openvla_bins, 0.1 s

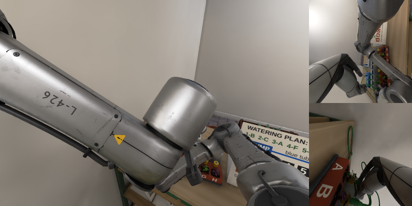R -2 222 720, 47 -6 88, -83 -38 42, 0, tips 18 39 123, 19 59 123, 7 49 67, -11 47 60. L 68 101 386, -33 47 82, -87 19 -46, 14, tips 15 -29 134, 16 -73 136, 6 -46 80, -11 -44 71. Base. Head -28 28. Camera 629, 0 -88 -47

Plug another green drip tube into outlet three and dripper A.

128 128 128 128 130 127 0 128 128 128 128 128 128 128 128 128 128 128 128 128 128 128 128 128 128 36 128 128 128 128 128 128 128 128 128 128 128 128 128 128 128 128 128
